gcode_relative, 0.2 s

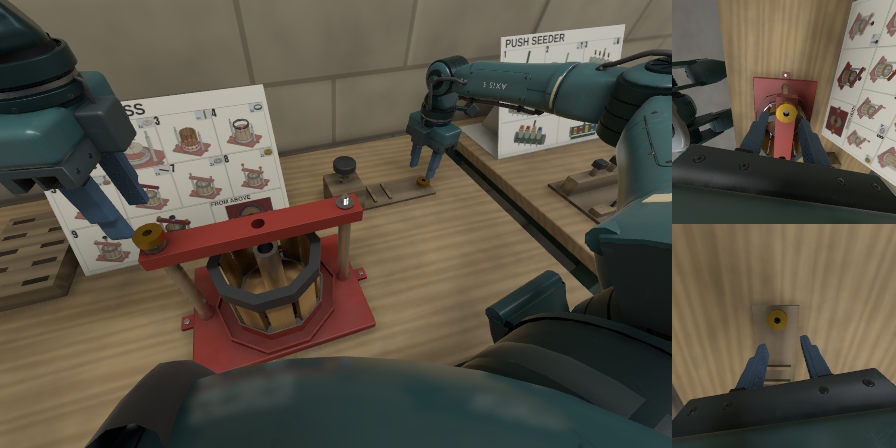R 495 -489 76, 0 1 -100, -100 -6 0, 45. L 394 58 273, 0 0 -100, 94 -34 0, 42. Base. Head -28 47. Camera 99 -38 485, 60 -32 -74, -47 -88 0

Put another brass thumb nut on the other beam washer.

T1 G91 G1 X3.2 Y-19.0 Z-15.1 A-0.1 B-0.2 C0.8 S44.7
